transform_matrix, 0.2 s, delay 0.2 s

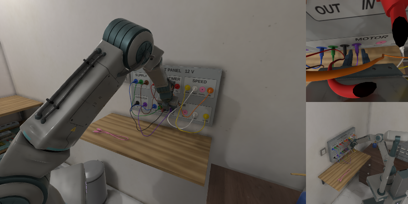R 658 339 162, 48 38 -79, 61 -79 -1, 26. Base. Camera 212 -313 487, 42 84 -34, 90 -44 2
matrix: 0.627 0.612 0.481 0.658 0.481 -0.791 0.379 0.339 0.613 -0.006 -0.790 0.162; gripper: 0.026
base: 0.000 0.000 0.000

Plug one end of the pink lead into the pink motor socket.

matrix: 0.627 0.613 0.481 0.589 0.482 -0.790 0.379 0.284 0.612 -0.006 -0.791 0.177
